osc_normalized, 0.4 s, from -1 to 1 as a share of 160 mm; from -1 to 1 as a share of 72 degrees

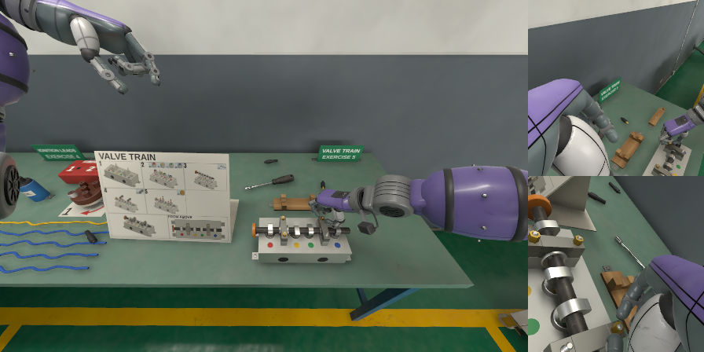R 430 -180 108, 3 3 -100, 74 67 4, 9, tips 17 30 106, 18 64 108, 6 43 74, -10 40 66. L 461 224 488, -40 -49 -77, -77 64 0, 25, tips 15 -19 125, 15 -75 125, 6 -43 74, -10 -40 66. Base. Head 0 42. Camera 117 0 575, 74 0 -67, 0 -100 0

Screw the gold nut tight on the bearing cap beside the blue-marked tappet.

[0.006, 0.003, -0.002, 0.002, -0.004, 0.242, 0.81, 0.000, 0.000, 0.000, 0.000, 0.000, 0.000, 0.000, 0.000, 0.000, 0.000, 0.000, 0.000, 0.000, 0.000, 0.000, 0.000, 0.000, 0.000, 0.48, 0.000, 0.000, 0.000, 0.000, 0.000, 0.000, 0.000, 0.000, 0.000, 0.000, 0.000, 0.000, 0.000, 0.000, 0.000, 0.000, 0.000]
